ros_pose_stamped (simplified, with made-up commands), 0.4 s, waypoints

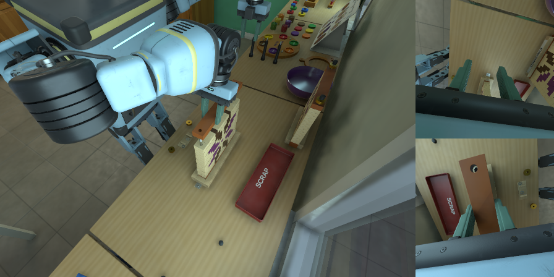R 405 -48 310, -1 -18 -98, -100 0 1, 35. L 330 391 344, 0 0 -100, 100 0 0, 46. Base. Camera 600 -377 733, -31 49 -81, 86 51 -2
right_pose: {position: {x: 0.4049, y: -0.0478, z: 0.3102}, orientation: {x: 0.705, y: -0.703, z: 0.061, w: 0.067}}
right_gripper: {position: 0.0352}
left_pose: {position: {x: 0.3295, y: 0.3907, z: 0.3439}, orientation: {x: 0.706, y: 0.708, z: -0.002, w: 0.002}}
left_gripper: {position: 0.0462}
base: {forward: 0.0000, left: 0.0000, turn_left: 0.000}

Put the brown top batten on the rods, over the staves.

right_pose: {position: {x: 0.4046, y: -0.0481, z: 0.3031}, orientation: {x: 0.704, y: -0.705, z: 0.058, w: 0.064}}
right_gripper: {position: 0.0000}
left_pose: {position: {x: 0.3293, y: 0.3906, z: 0.3441}, orientation: {x: 0.706, y: 0.708, z: -0.002, w: 0.002}}
base: {forward: 0.0001, left: -0.0001, turn_left: 0.000}
